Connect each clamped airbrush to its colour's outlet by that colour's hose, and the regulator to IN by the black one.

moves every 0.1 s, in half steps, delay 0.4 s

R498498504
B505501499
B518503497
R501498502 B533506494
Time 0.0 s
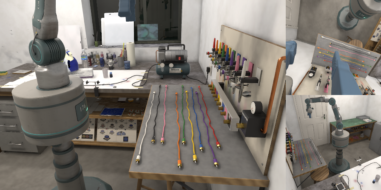C523 R490510434500600500510500600090e408445484

B543508492
B544509492
B536507493
B520504496
hold
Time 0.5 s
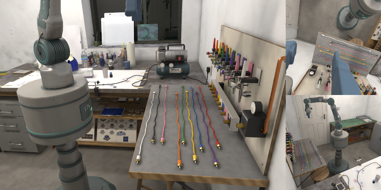C523 R498510433501600500511500599090e415446484

hold
hold
hold
hold
hold
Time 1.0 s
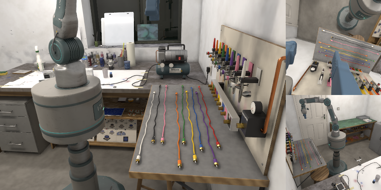C523 R509509432500600500513500599090e429445485

hold
hold
hold
hold
R502498506
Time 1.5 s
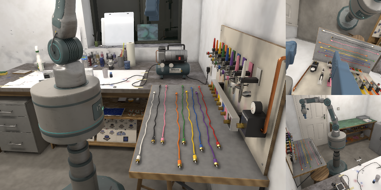C523 R509510432500600500513500599090e430446485

R511504517502496496500
R527514537504490492500
R545526561507484486500
R564534587510480479500
R575540611512476475500
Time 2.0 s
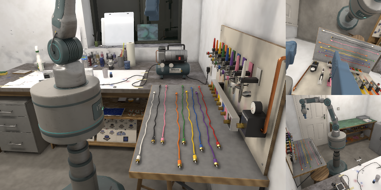C523 R510510433500600500512500599090e430446485

R582546635516474470500
R584550657519474466500
R579552675520474465500
R569550689521478462500
R554550694521484462500
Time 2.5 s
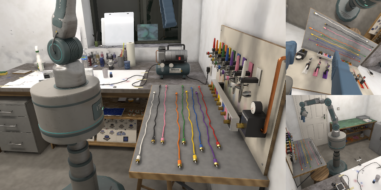C523 R525519453515598510495491599090e430445488

R533552692519490464500
R512558679515494468500
R492564656511502473500
R481562620505512478500
R486542569497526478500
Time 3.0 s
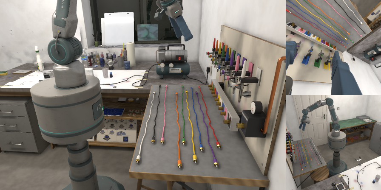C523 R543533499540587530472480594090e430444496

R496510519493534476500
R498486487491538475500
R491478468489540476500
R481478460487540480500
R470482455486538483500
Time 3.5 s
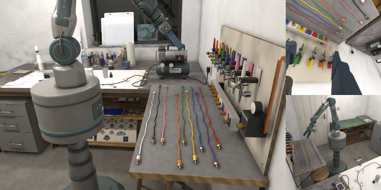C523 R542547530561575526478484596090e426443504

R463486450485536488500
R458488451485534491500
R455490453486530493500
R455490458487526494500
R459492463488522496500
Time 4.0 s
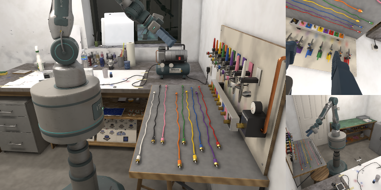C523 R538543521577563494510496599090e418442506

R466494470491516497500
R474496479492512498500
R484496487
hold
R496496498500502500500
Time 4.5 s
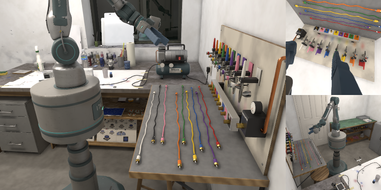C523 R527541510576557469534506594090e412441505

hold
R498498501
R498502501500498500460
R502522513502494499460
R503548529502488499460
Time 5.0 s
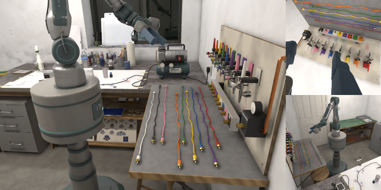C523 R525540507575556464538509592090e410441505

R508578552503480501460
R515594569504470499460
R526594583507458500474
R533584593508448502500
R537572596509444503500
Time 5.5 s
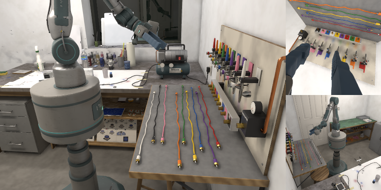C523 R526547512577556469533508594050e415441507

R538564595509442503500
R537562593509442503500
R537562593511442505500
R537560593509442506500
R537560593508442504500
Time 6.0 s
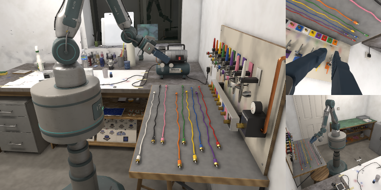C523 R534570535582558505493502600020e438447515

R533560591508442504500
R528560589507440507500
R514556587505442508500
R496556584504442507500
R470554585504442507500
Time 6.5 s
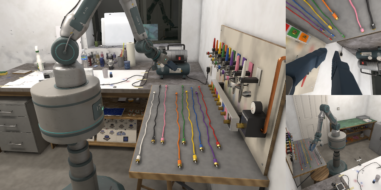C523 R544587560565559547445494583020e461460518

R450552581503444508500
R447552568502450506500
R454552550502460506500
R471552529502474503500
R486548512501486502500
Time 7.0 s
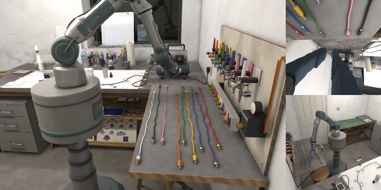C523 R543603582528561574412486545020e480478522

R496530501
hold
hold
R499496498
hold
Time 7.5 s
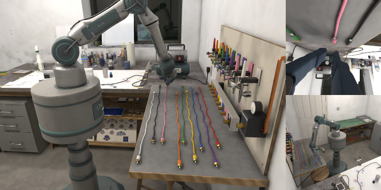C523 R535617592505561579404482520020e488492527

hold
R496496498
R496494498
hold
hold
hold
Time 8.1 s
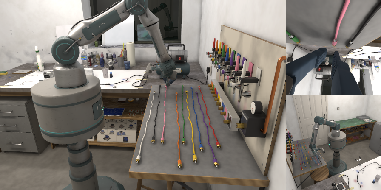C523 R535618592506561579404482521020e489494527

R492512496
R488528493
R487532494
R491526497
R494520499
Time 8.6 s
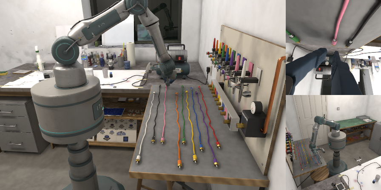C523 R535618592506561579404482521020e489493527

R496518498501500502489
R498510497503500508500
R496508498503500515500
R493508497502500513500
R493508497
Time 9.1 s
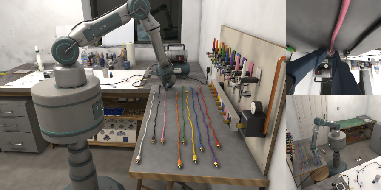C523 R533625591506561579404482521020e492498528

R493508497498500504496
hold
R493508497499500503500
hold
hold
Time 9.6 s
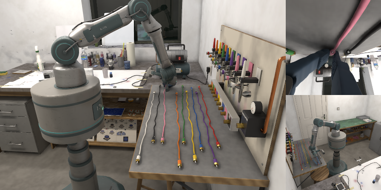C523 R534625591502559581405476520012e493501527

R495478492498502504500
R496448479499508503500
R503414453500520500500
R505402425500530500500
R510396410500534500500
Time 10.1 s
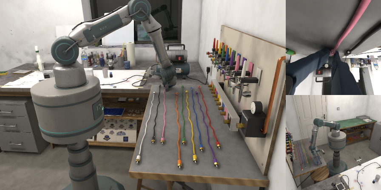C523 R534625591502559580405476520012e493501527

R513398407500536500500
R514404405500536500500
R514414397500538500500
R518434385500538500500
R521456376500540500500
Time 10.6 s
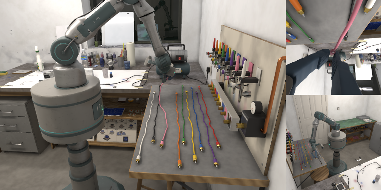C523 R535603575520560578412475541012e483481518

R524482369500538500500
R525502366499536498500
R526514365499534498500
R526518365499534498500
R525520364500536500500
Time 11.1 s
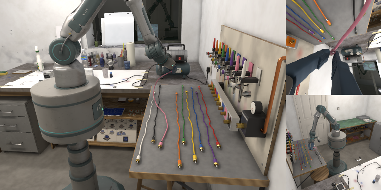C523 R540586546545560567432475568012e468464504

R525518364498536501500
R526518365497536499500
R525518366497534499500
R524520365499534498500
R526520365499536498500
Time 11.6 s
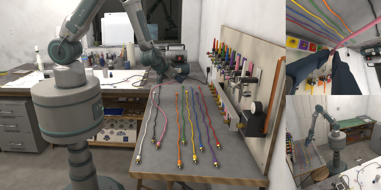C523 R547590511563559550456474586012e468465488

R531528372497536499500
R537536382498534501500
R547550400498532501500
R553556417499528498500
R551550440497522499500
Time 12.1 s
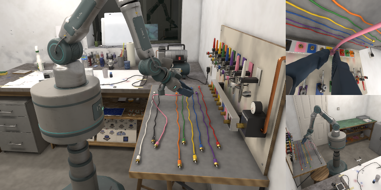C523 R554595476575559529483475595012e469470474

R546536460497516499500
R540518481
R536506493
R522498500
R507498503
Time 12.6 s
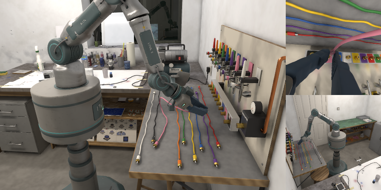C523 R565607455579560511505475597012e477482465

R499498503
hold
hold
hold
R498498504
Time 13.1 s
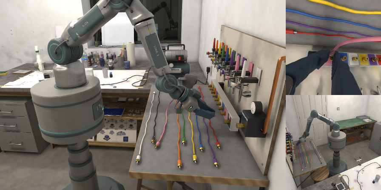C523 R573610451580560508508476597012e480487465

R497498507
hold
hold
hold
hold
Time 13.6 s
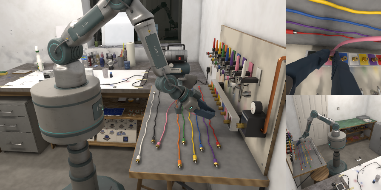C523 R573610452580560508508476597012e480487465

hold
hold
hold
hold
hold
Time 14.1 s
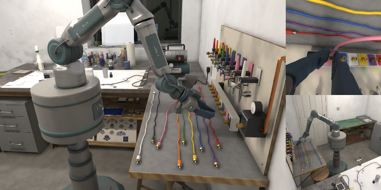C523 R573610452580560508508476597012e480487465

hold
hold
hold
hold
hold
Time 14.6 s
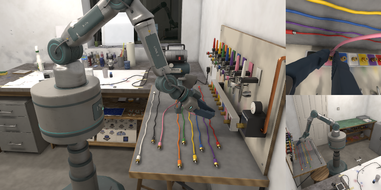C523 R573610452580560508508476597012e480487465

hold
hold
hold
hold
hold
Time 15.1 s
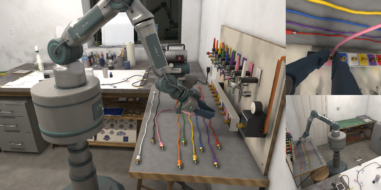C523 R573610452580560508508476597012e480487465

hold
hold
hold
R507488507
R512480511
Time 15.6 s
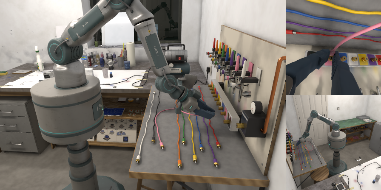C523 R573610452580560508508476597012e480487465

R515482509
R514490503
R512496500
R509498499
R507498500
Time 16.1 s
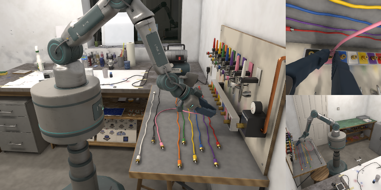C523 R574608453580560508508476597012e480486467

R508496502502500499490
R510496501
R513496501499500498500
R516496499
R522496500
